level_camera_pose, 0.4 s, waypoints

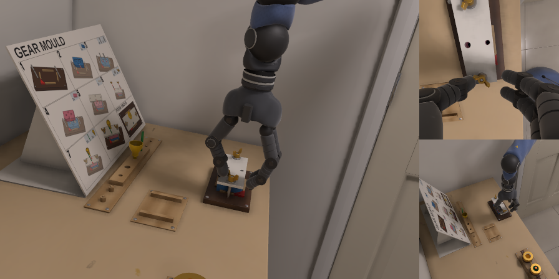R 115 346 699, 0 100 0, 94 0 -34, 41, tips 0 -33 177, 15 30 178, -15 30 178. Base. Camera 1243, 6 38 92, 99 -16 0
R529586425500600500594500466041t500500500i500500500m500500500 B500500500

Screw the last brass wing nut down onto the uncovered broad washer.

R528587423500600500544500410041m500500501
